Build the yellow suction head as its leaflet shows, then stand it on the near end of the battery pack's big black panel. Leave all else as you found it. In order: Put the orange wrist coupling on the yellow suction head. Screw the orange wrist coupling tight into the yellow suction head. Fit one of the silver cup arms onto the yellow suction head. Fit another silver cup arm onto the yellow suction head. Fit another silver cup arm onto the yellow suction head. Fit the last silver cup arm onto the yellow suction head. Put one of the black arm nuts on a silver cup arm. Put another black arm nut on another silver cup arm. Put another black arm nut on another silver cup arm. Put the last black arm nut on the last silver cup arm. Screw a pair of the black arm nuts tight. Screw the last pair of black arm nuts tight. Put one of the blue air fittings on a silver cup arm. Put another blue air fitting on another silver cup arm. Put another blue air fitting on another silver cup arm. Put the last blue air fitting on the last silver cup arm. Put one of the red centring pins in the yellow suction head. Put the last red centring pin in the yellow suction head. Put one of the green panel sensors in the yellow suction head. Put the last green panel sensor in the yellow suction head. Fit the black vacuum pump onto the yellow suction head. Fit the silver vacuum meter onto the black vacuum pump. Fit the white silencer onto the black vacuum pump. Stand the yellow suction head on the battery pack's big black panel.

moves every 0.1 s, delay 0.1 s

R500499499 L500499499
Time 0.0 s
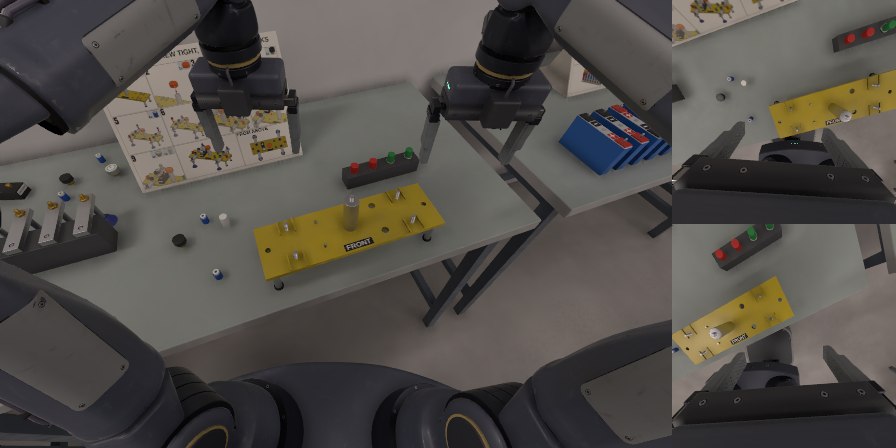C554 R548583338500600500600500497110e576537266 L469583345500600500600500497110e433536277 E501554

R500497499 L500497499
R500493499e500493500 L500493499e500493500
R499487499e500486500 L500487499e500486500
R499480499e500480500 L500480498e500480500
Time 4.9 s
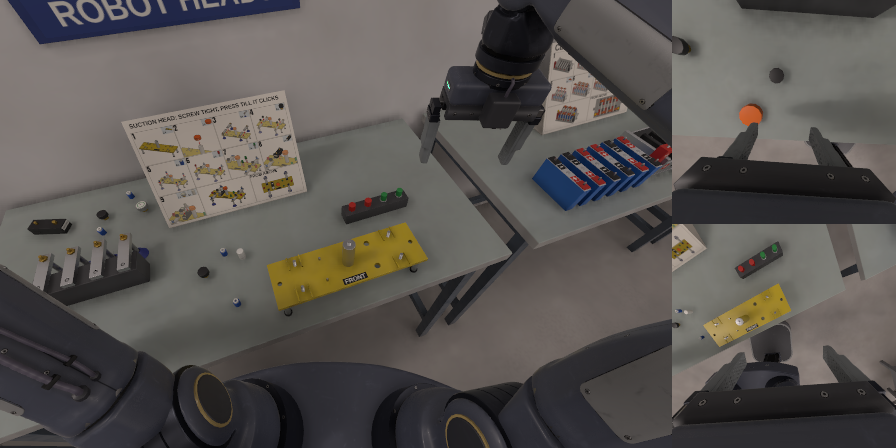C554 R548583338500600500600500497110e576537266 L354667281501600500595499532073e404551282 E501554

L473519485
L483512491500499501500
L492505496
hold
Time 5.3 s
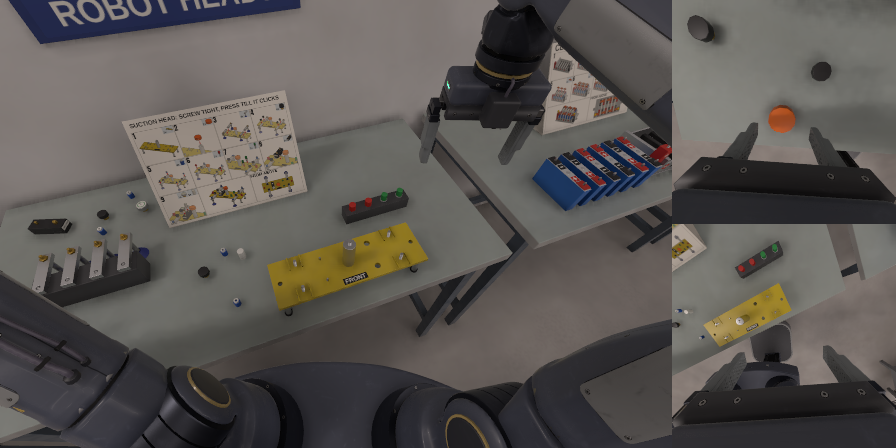C554 R548583338500600500600500497110e576537266 L344675276500600500594500534073e396558283 E501554

hold
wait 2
L501499499
L502498498
hold
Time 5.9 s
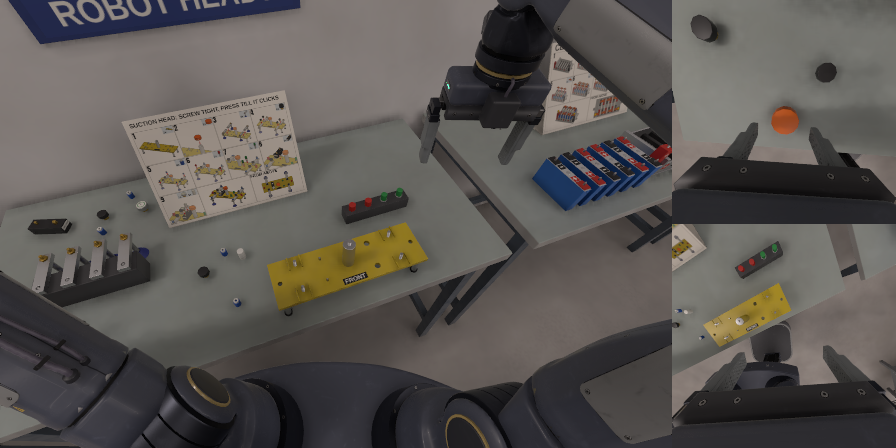C554 R548583338500600500600500497110e576537266 L344675275500600500594500534073e396558283 E501554

hold
hold
L501512500
L501524500
L501528500
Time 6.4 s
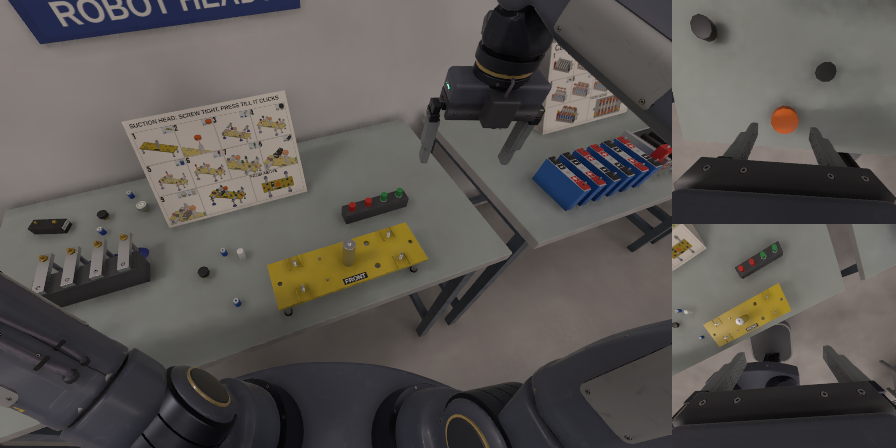C554 R548583338500600500600500497110e576537266 L344678275500600500594500534073e393561284 E501554

L501522500
L501512499
hold
hold
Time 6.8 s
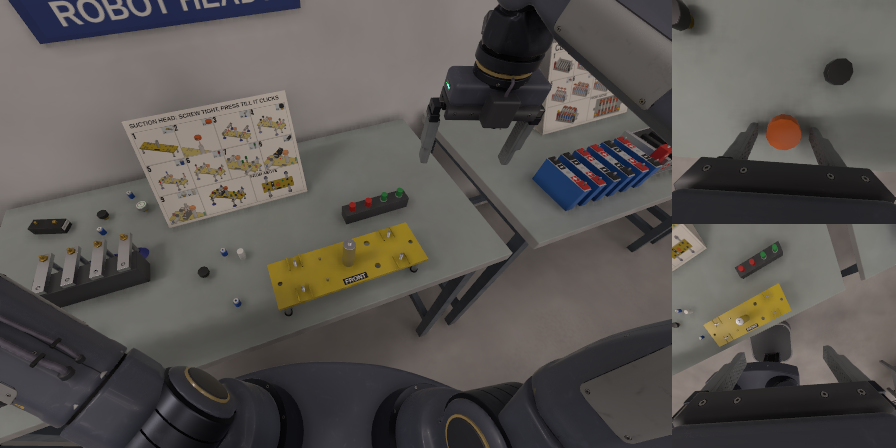C554 R548583338500600500600500497110e576537266 L344686275500600500594500534073e390564285 E501554

L501499500500501500460
L501499500500500499460
L501499499500500500460
L501499499500500500460
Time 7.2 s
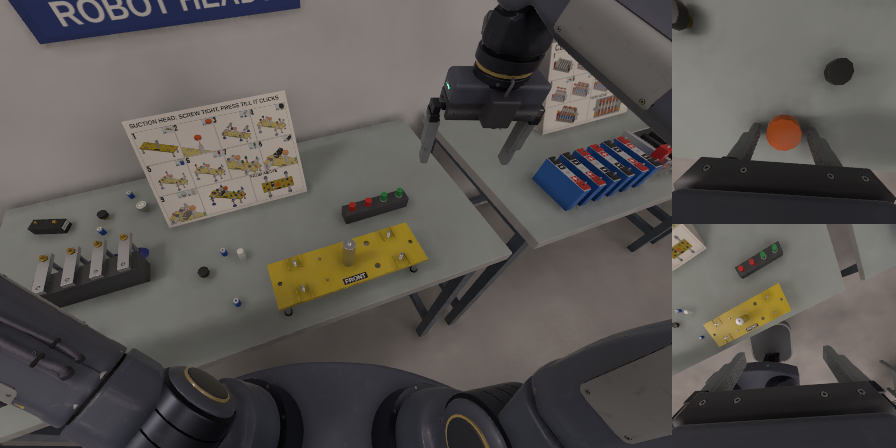C554 R548583338500600500600500497110e576537266 L344686276500600500594500534052e390565285 E501554

L501499499500500500460
L500499499500500500490
L500499499501500500490
L501499499501500500490
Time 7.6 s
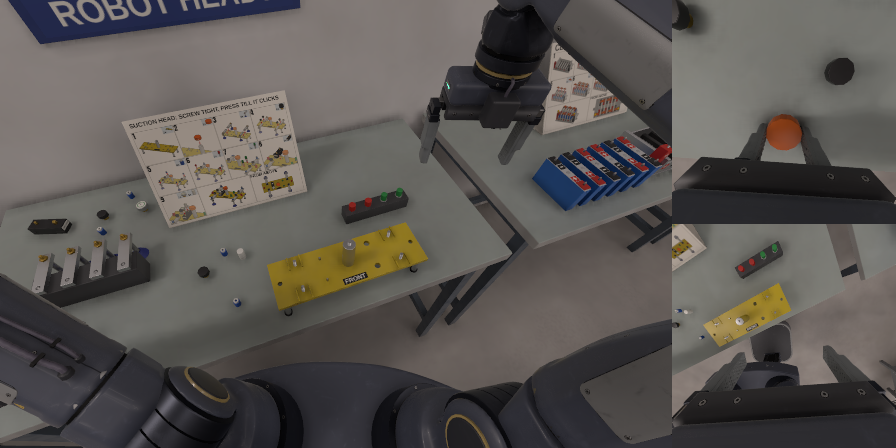C554 R548583338500600500600500497110e576537266 L344686276500600500594500534047e390565285 E501554

hold
hold
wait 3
L501486499
L504473501
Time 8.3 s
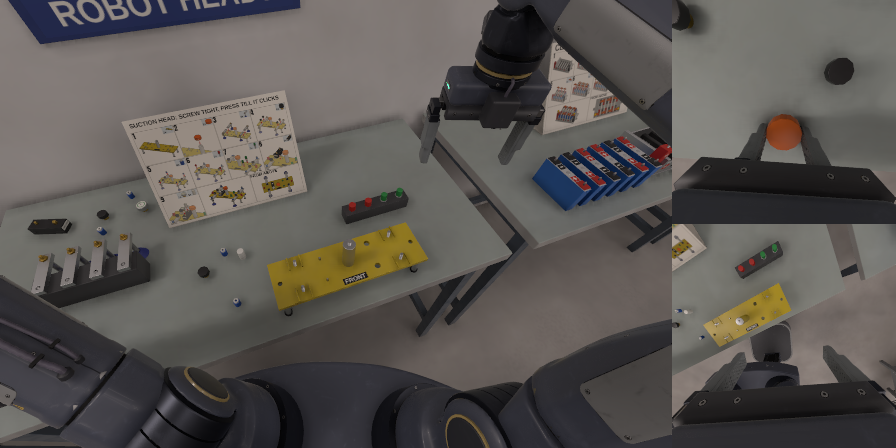C554 R548583338500600500600500497110e576537266 L344685276501600500594499534047e391563284 E501554

L518464506500499500500
L534463512500497500500
L546467518500496500500e542465494
L553473521500496500500
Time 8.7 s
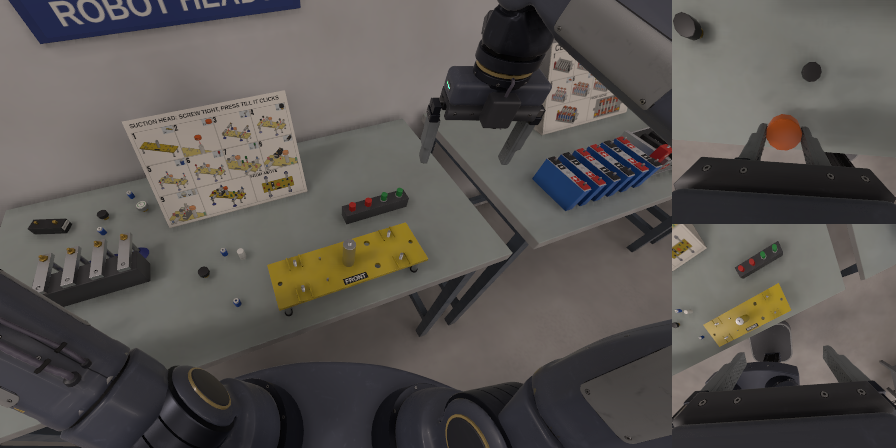C554 R548583338500600500600500497110e576537266 L351673278500600501594500535047e401553282 E501554

L556479522499496500500
L557482521500496499500
L558484522500495499500
L556485522500495499500e516486455
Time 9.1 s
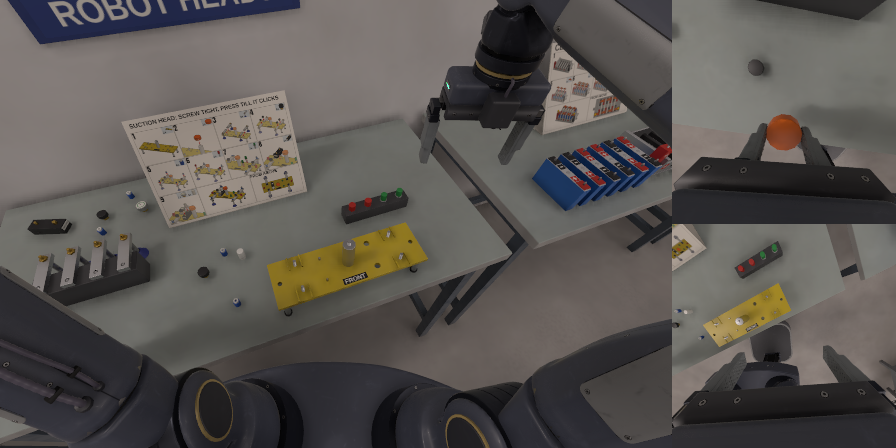C554 R548583338500600500600500497110e576537266 L374663288500600500591500541047e417541274 E501554

L557485523500494499500
L557485522500494500500
L557485522500494500500
L558484523500493500500
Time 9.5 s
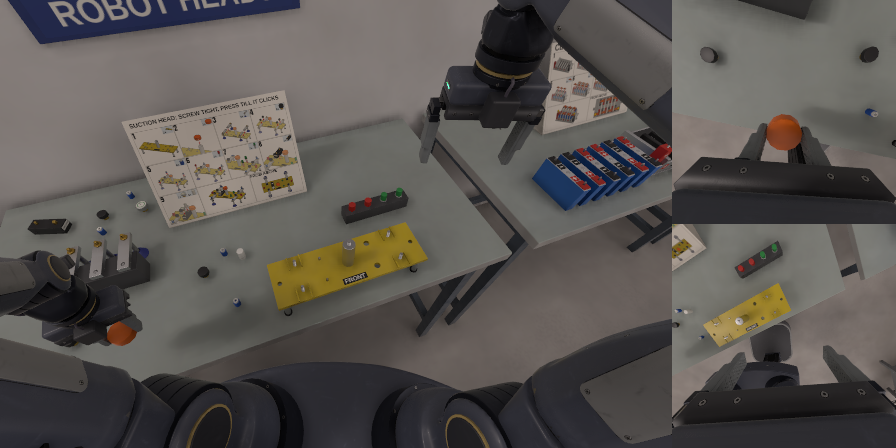C554 R548583338500600500600500497110e576537266 L398657298500600500588500548047e420537255 E501554

L558484523500493499500
L558485523500493499500
L559485523500493499500
L559485523500493499500
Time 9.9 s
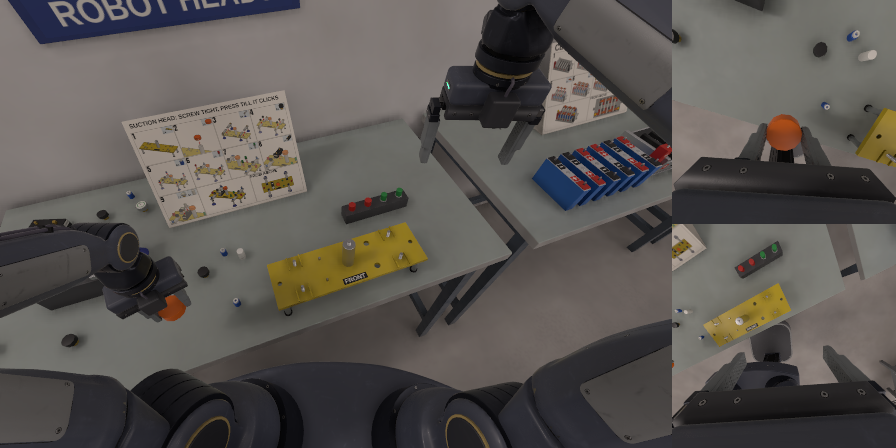C554 R548583338500600500600500497110e576537266 L425650309499600500582501557047e419537253 E501554

L559484523500493499500
L560485523500493499500
L559485523500494499500
L559485524500494499500
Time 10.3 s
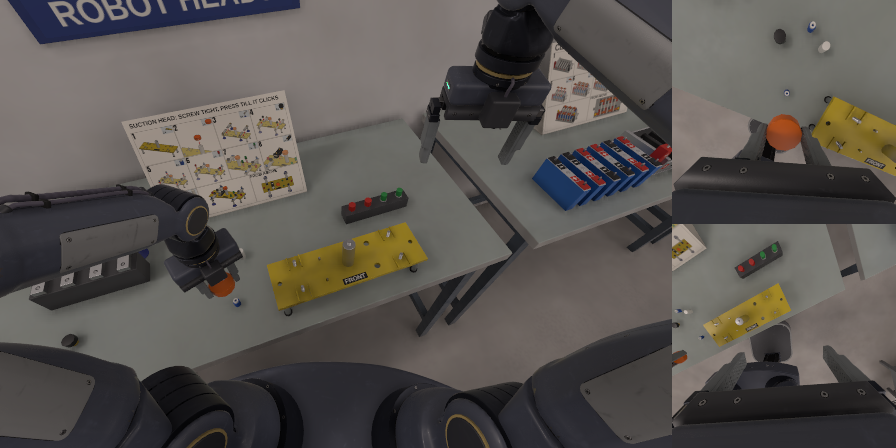C554 R548583338500600500600500497110e576537266 L449644318499600500577501564047e427535264 E501554

L560485524501494499500
L558485523500494499500
L559486523500495499500
L559487524500495499500
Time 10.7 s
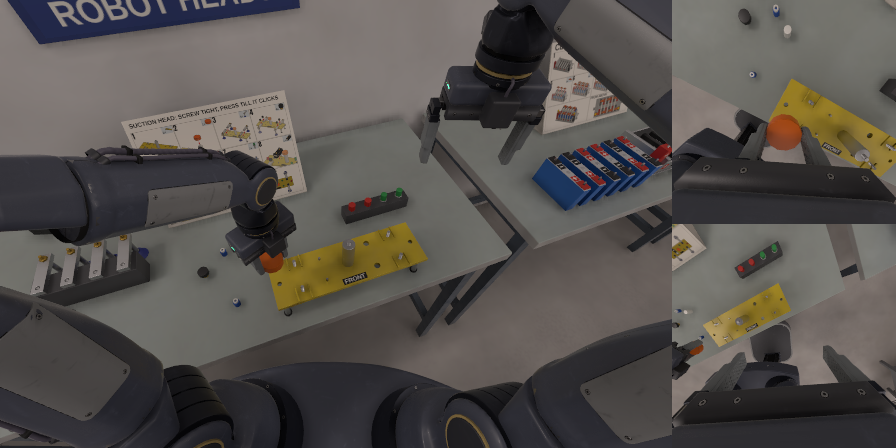C554 R548583338500600500600500497110e576537266 L474637328499600500571501570047e440535276 E501554

L558490524500495499500
L557494523500496499500
L552503520501497499500e543510522
L540513516501497499500
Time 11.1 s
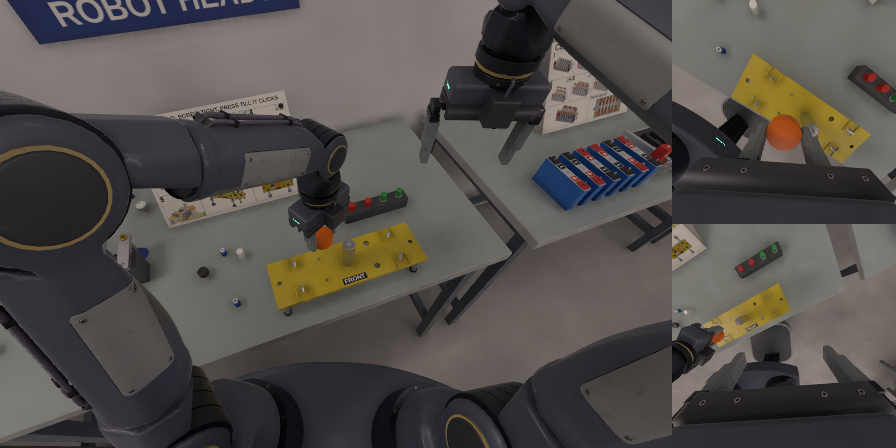C554 R548583338500600500600500497110e576537266 L499634338499600500567501575047e458538286 E501554

L524518509
L508519503
L500512500
hold
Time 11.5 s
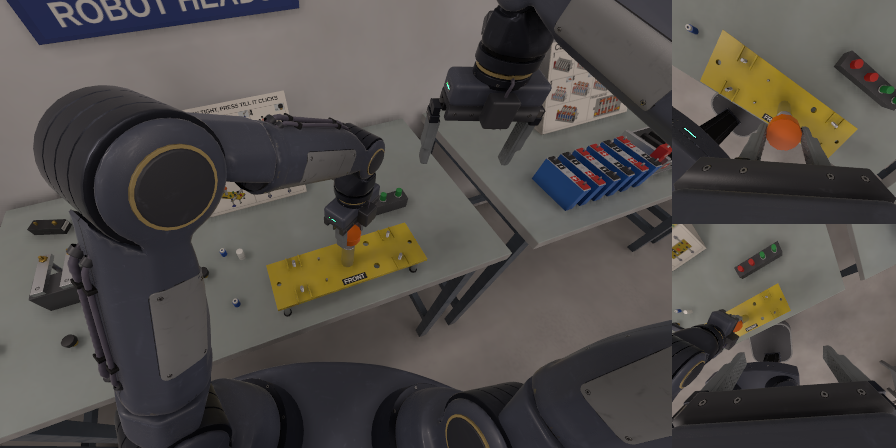C554 R548583338500600500600500497110e576537266 L507642342500600500565500576047e465541290 E501554

hold
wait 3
L498500499
L497500499
hold
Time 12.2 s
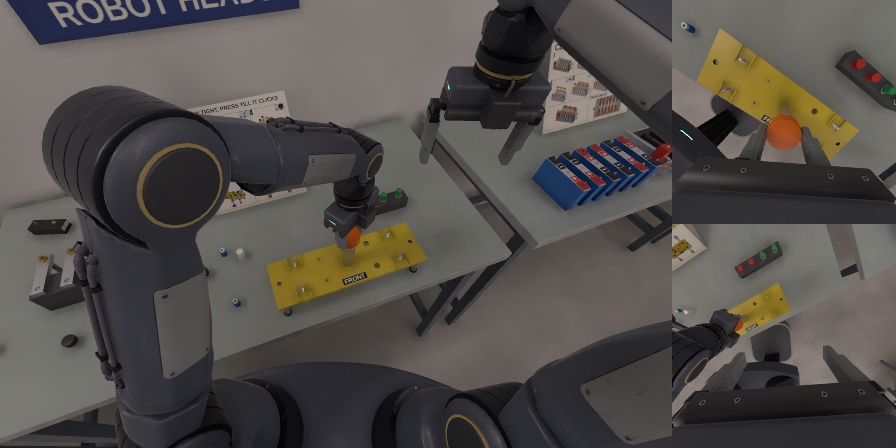C554 R548583338500600500600500497110e576537266 L507643342500600500565500576047e465541291 E501554

hold
hold
L500500499
L501501500
L501503500
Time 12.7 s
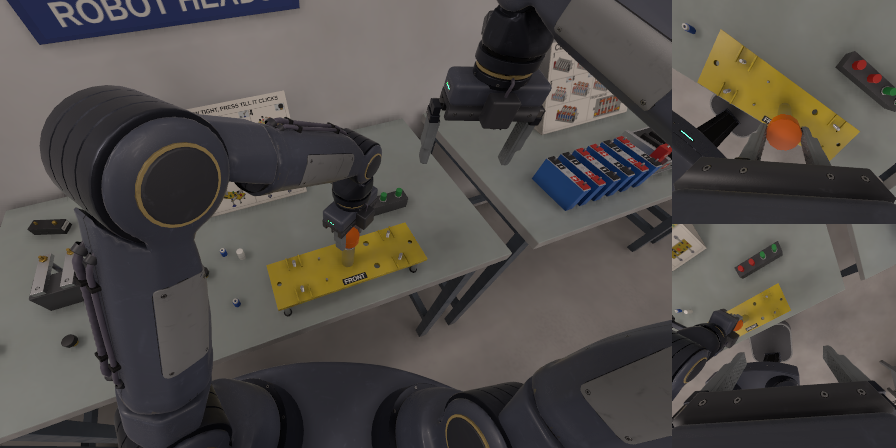C554 R548583338500600500600500497110e576537266 L507643342500600500565500576047e465541291 E501554

L500504500
L499505499
L499505499
L499505498
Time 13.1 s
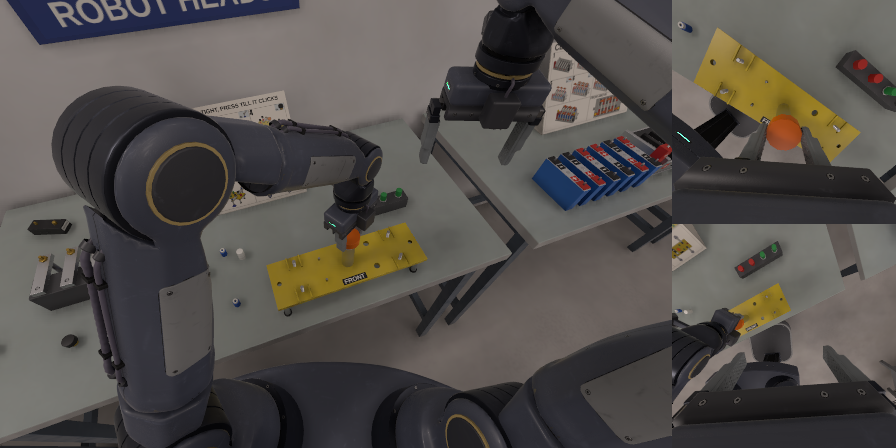C554 R548583338500600500600500497110e576537266 L507645342500600500565500576047e466542292 E501554

L500505499
L500504499
hold
hold
